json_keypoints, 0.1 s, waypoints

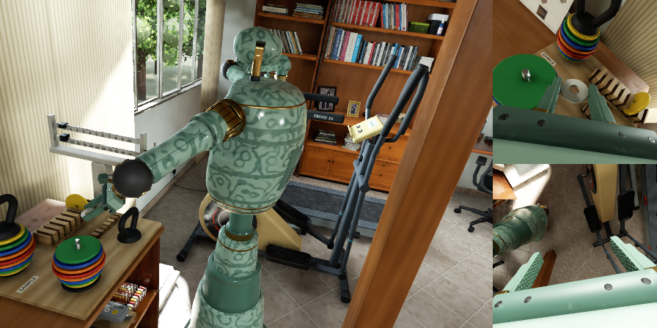R 84 -598 465, 0 0 -100, 0 -100 0, 110. L 389 417 222, 64 46 -61, 66 -73 14, 43. Base. Camera -352 1074 853, 29 -87 -41, -92 -37 12
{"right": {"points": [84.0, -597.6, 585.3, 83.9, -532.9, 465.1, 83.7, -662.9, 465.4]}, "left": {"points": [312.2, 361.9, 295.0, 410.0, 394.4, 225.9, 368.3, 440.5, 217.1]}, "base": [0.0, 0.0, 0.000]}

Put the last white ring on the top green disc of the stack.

{"right": {"points": [84.7, -597.4, 585.4, 84.6, -532.6, 465.2, 84.5, -662.6, 465.5]}, "left": {"points": [264.3, 414.4, 258.0, 371.0, 454.7, 212.2, 341.3, 498.4, 212.0]}, "base": [-0.2, 0.6, 0.000]}
